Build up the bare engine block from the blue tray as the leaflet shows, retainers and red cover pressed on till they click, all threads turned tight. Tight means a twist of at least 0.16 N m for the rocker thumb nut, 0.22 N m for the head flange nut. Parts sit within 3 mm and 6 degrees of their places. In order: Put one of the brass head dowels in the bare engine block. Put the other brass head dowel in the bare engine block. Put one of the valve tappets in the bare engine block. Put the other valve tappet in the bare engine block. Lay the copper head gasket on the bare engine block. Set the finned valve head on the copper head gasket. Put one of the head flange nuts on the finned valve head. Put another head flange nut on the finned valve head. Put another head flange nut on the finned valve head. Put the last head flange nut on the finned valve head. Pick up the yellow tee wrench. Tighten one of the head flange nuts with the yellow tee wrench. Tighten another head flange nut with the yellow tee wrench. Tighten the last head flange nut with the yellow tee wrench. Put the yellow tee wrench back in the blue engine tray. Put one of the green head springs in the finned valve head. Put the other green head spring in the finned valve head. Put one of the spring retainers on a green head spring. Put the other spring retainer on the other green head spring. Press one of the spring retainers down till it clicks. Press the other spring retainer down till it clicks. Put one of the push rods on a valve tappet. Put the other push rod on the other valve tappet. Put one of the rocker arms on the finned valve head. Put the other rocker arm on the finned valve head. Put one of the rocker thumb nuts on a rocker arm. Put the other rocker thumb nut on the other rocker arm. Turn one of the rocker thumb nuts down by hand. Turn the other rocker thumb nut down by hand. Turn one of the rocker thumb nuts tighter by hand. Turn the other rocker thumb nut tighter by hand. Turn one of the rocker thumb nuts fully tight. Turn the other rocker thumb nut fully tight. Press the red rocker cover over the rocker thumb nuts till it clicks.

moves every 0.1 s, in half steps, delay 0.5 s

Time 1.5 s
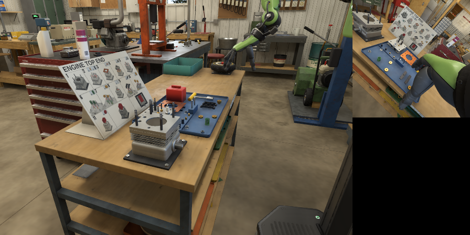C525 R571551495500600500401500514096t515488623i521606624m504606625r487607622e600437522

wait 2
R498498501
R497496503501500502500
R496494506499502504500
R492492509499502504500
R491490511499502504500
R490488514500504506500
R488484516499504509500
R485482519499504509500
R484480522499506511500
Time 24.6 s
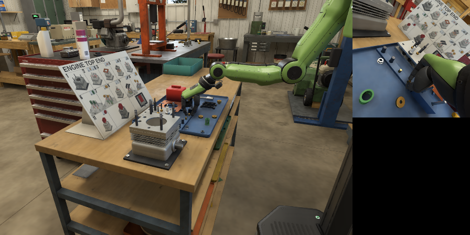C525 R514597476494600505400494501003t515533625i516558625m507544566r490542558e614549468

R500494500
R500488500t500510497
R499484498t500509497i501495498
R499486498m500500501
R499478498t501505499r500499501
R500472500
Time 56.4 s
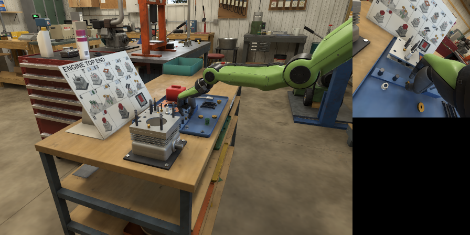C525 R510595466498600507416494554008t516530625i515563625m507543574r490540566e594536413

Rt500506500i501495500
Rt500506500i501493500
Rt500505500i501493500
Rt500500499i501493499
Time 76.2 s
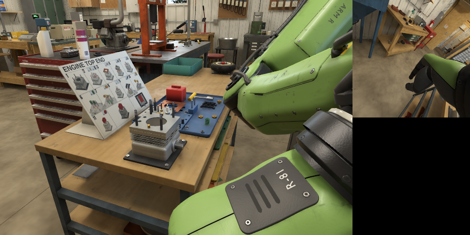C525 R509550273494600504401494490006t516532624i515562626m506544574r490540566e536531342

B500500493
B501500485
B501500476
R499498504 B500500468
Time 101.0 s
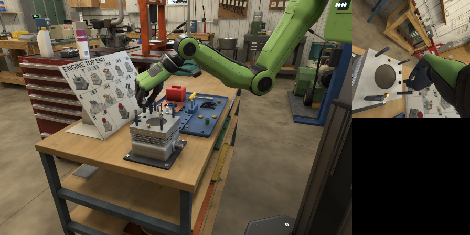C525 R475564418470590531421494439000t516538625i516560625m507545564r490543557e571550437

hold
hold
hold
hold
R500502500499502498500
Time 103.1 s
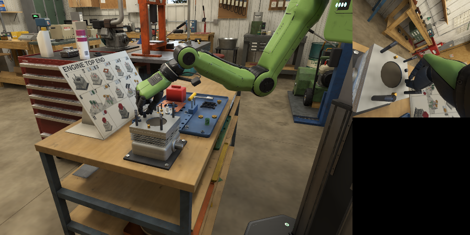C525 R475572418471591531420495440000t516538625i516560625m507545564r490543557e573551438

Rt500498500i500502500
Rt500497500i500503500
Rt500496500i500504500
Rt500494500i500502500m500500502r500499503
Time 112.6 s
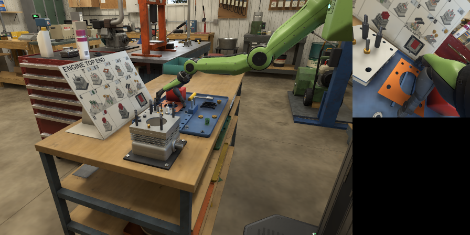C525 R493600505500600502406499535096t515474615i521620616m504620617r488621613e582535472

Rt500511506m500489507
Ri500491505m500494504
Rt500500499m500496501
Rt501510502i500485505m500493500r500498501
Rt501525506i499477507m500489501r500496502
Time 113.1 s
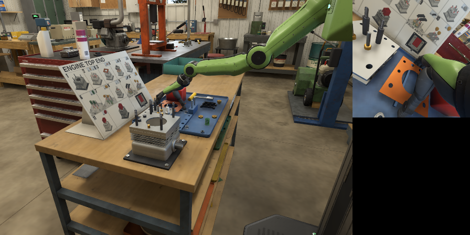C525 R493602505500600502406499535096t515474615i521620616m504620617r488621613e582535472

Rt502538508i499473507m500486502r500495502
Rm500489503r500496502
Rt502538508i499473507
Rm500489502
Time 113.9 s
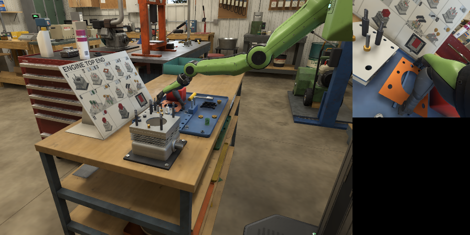C525 R492601505499600502406498535096t515479618i521613620m504612621r488617615e582535472

R504502499
R504494499
R502482499
R500468500
R500458500
R500460500t500537506i499475506r500498501
R501478502t499478496i501516496m500504501r500495504
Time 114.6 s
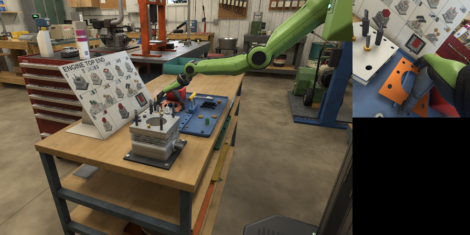C525 R493600505500600502406499535096t516480618i521614620m504612622r487616615e583536472

Rt498471496r500496504
R500498500t499477496
Rm500502500
hold
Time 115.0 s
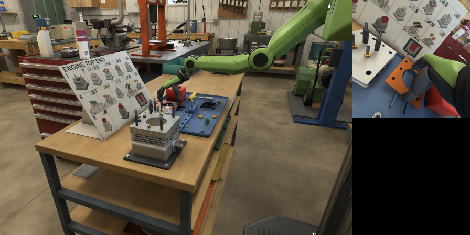C525 R493593504500600502406499535066t517514625i520588627m504602623r487614616e584537471

hold
R500490500
R500482500
R500486500
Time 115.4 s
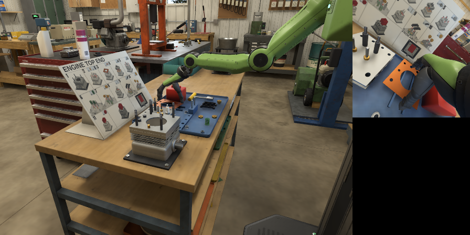C525 R493592505500600502406499535096t515486622i521608623m504609624r488610620e584537471

hold
hold
R500500500
Rt518508502i501506497m500503500
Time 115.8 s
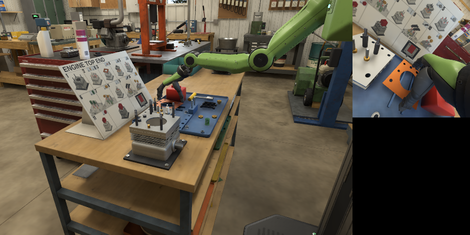C525 R493590505500600502406499535096t515485621i521609623m504609624r488610620e584537471

Rt548539498i502518491m500515497r499507498
Rt559570481i504527482m500529490r498515494
Rt536590461i505525480m501530487r496526485
Rt494582455m501522487r496526481
Rt476551471i502507492m500512490
Rt485518490i500503497m500509491r499505495
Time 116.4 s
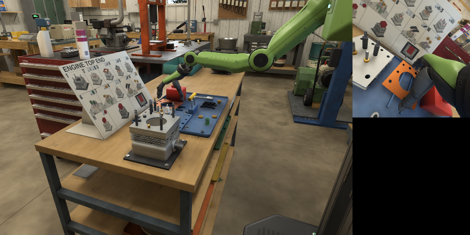C525 R493589505500600502406499535096t519486622i521610622m504610624r488610620e584537471

Rt496500502i496491509m500498502r500498502
Rt497486510i490462526m499456521r500479515
Rt487473512i491430528m500408506r504428516
Rt476462506i495425515m502406466r507405480
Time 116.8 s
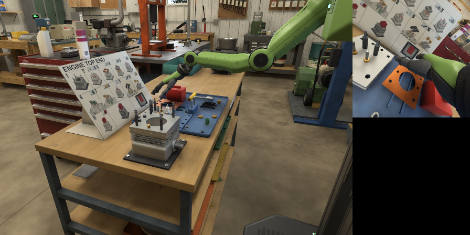C525 R493589505500600502406499535046t577581587i526640601m504645611r484637605e584537471

Rt469459495i500444500m503445453r506428452
Rt476470492i501473496r503473454
Rt487484495m500497491
Rt494496497i501496499m500499494r500500493
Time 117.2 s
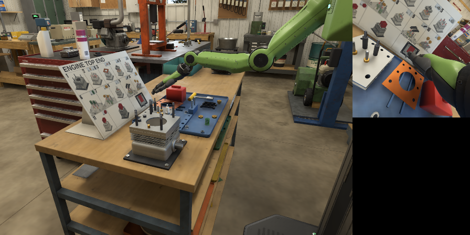C525 R493589505500600502406499535022t559596581i522629611m504637615r483636606e584537471

Rt498498499i500498499
R500508500498502501500
R501514502496506499500
R501510502t499500500
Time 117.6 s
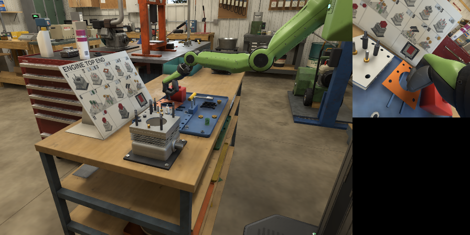C525 R493589505500600502406499535000t525548582i517551626m506544579r490540570e584537471

Ri500502501
Ri500502501
hold
hold
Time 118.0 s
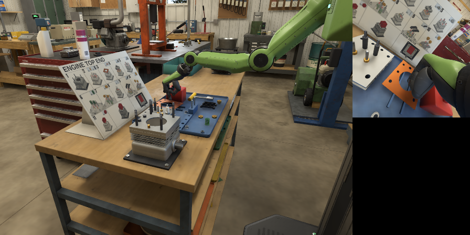C525 R493590505500600501406499535000t522544580i517547624m506543574r490540566e584537471

R499516498
R499532498
R501536497
R503526497
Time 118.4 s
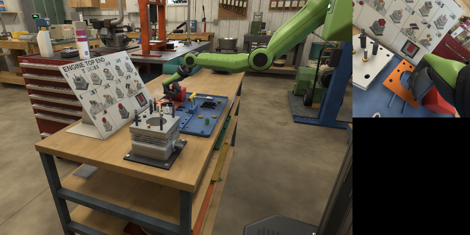C525 R493591505500600500407500537000t521544580i518547624m506543574r490540566e584537471

R506514494
R508504493501498502500
R511500494
R513502494500500500500
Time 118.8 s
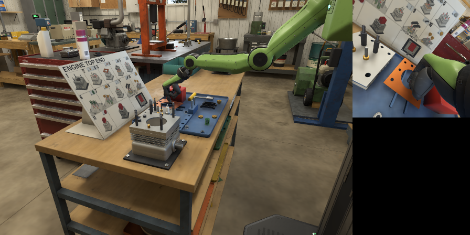C525 R493595505500600500407501537000t521544580i518548625m506543574r490540566e583536471

R513502496
R516502497
R516500497
R514500498
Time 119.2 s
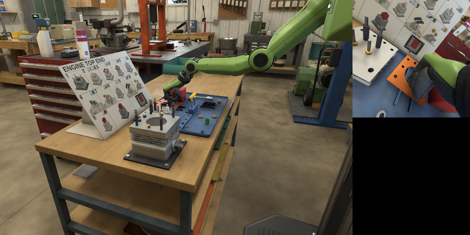C525 R494598504500600500407500537000t521544580i518548625m506543574r490540566e585537471

R512502498
R508498499500502500500i500499500
R501488504
R496476506
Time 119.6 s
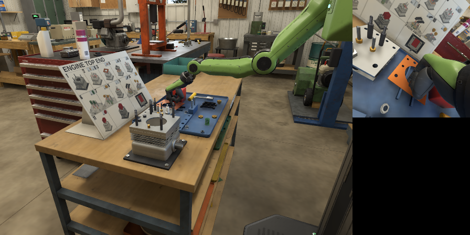C525 R497598503500600500407500537000t521544580i517548625m506543574r490540566e588540469

R494462506
R497458503
R498470501
hold
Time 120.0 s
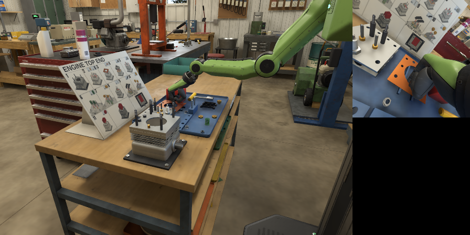C525 R499598502500600500407500537000t521544580i517548625m506543574r490540566e590542469

hold
R500500500
hold
hold
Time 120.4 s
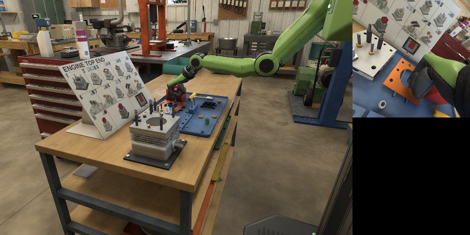C525 R498591503500600500407500538000t521544580i518547624m506543574r490540566e590542469

Ri499502501
Rt499501508i498514504m500501505r500500501
Rt497488531i498541503m499512524r500502515
Rt496460541i501566492m497546540r498525542
Rt496431523i503562482m498577528r497562545
Rt495434497i503540480m499572506r496586518
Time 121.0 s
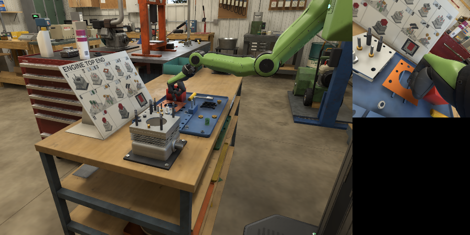C525 R498590503500600500407500538000t521544580i517547624m506543574r490540566e590542469

Rt496459485i504517488m500542492r500564495
Rt499484489i503507495
Rt502494494i502503498r501509495
R498498501t502501501i501496504m500496504r500497503
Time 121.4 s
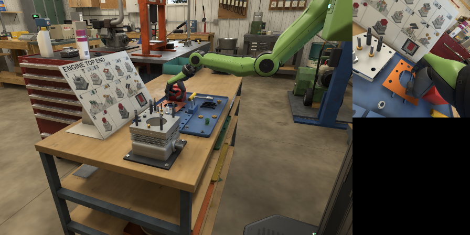C525 R498590503500600500407500538051t517520619i516602624m504572611r488552600e590542469

R492492502t501506505i500494505m500490508
R482488504500498500500t500504504i500494505m500495504r500495504
R473500507t500504503i500494505m500495504r500495504
R469516508502498499500r500496504
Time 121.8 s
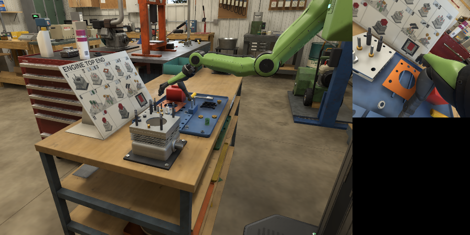C525 R498590503500600500407500538096t514465608i521629608m504630609r487629606e590542469

R477526507503498501500t500502501i500497502r500497503
R490528503t500502502
R498520501t500502502
R500506500500500500500t500501501i500499500
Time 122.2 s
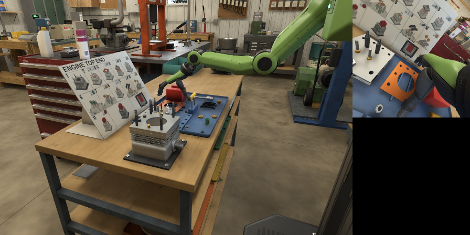C525 R496588504500600500407500537096t515470612i521623613m504623614r487625610e588540470

Rt500502501i500496502m500498501
Rt500501500i500501500m500500501
Ri500501499m500501500
Rm500501500
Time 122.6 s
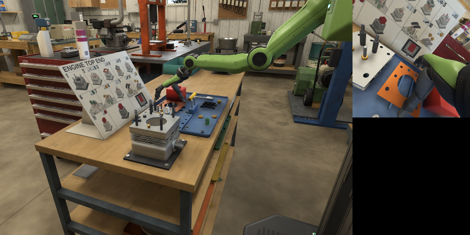C525 R492594505500600501407499536096t515473615i521619616m504620617r487621613e583536472

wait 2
R502512499
R504524499
R504528499
R502526499
R500520500
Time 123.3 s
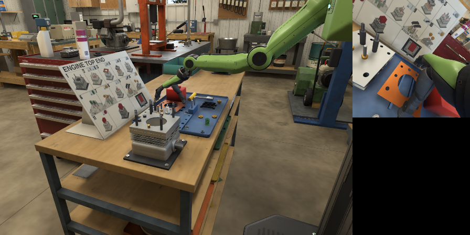C525 R492594505500600501407499536096t515475615i521619615m504620617r487621613e583536472

R500516500
hold
R500502500
hold
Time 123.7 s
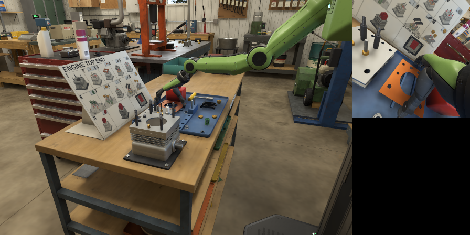C525 R493598505500600501407499536096t515475615i521619615m504620617r487621613e583536472

hold
Rt500502502i500498502m500494503r500495503
Rt500510506i500490507m500494504r500494504
Rm500494504r500497502
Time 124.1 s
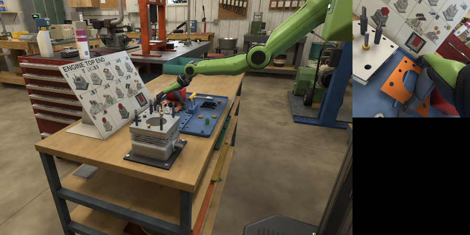C525 R493602505500600501407499536096t515475615i521619615m504620617r487621613e582535472

Rt500505503i500500499m500493504r500500499
Rt500497497i500501498m500493503
Rt500505501i500490505m500495501r501498501
Rt500514504i500483508m500493501r501499501
Rt501523506i499481507m500490501r500497501
Rr500497501
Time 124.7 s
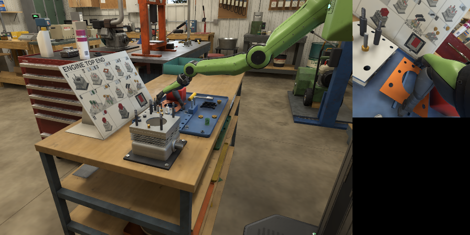C525 R492601505499600501407499536096t515477618i521616619m504617620r487618616e582535472

R502506499t500523506i499480506m500491502
hold
R500504500i500481506
R498502501
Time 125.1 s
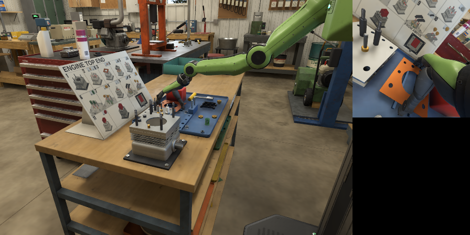C525 R492601505499600502407498536096t515479618i521615620m504614621r488617616e582535472

hold
hold
hold
R502502499
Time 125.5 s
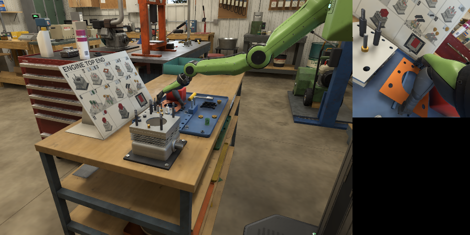C525 R492601505498600502407498536096t515480618i521614620m504613621r487616616e582535472

R500500500
R500498500
R500496500
R502492499
R500490500i499482506m500491502
R500490500
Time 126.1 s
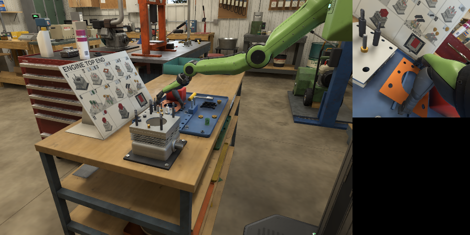C525 R492601505499600501407498536096t515480618i521614620m504613622r487615616e582534472

R498488501
R500492500
hold
Rt499522506i499485505m501489502r500498501
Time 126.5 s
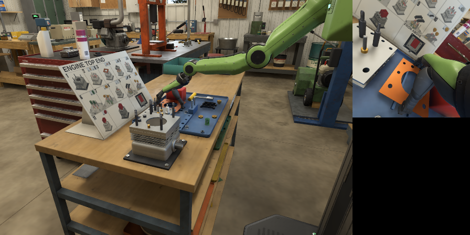C525 R492600505499600501407499536096t515480618i521614620m504613622r487615616e582535472

Rt500515503i500491502m500492502r500499501
Rt500507502i500496501m500494502
Rt500501501i500495502m500496502
Rt500497500i500498502m500498502
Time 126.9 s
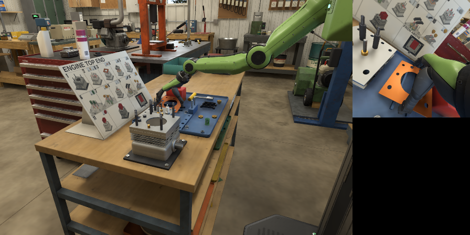C525 R492597505499600501407499536096t515483620i521609622m503613622r487615616e582535472

Rt500494499i500501500m500500501r500501500
R502506499t500492499i501510497m500506499
R504498499t500493498i501511496
R503484501498502501500t500495498
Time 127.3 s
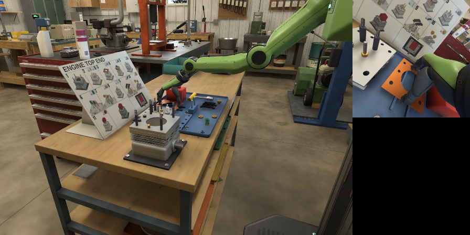C525 R492597505499600501407499536086t515499625i520597626m504603624r488613617e582535472

R501468502t500497500i500505499m500499501r500491504
R500464500t500494498i500509496m500502499r500496503
R499476498t500496499i500506497m500502499
Rr500501500
